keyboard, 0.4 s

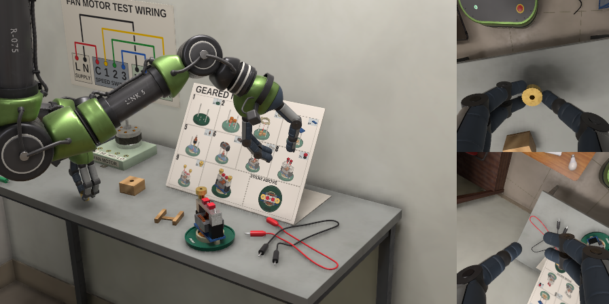R 75 542 1279, 32 94 11, -94 31 9, 28, tips 0 -23 146, 12 22 146, -12 22 147. L -395 817 1686, 3 100 2, -63 1 77, 17, tips 0 19 145, 12 -16 146, -12 -15 146. Base. Camera 855, -1 39 92, 100 4 0

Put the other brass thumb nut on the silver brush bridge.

R> x1 L> d58 r44 s40 i7 e14 l8 x15 index 0 1 -1
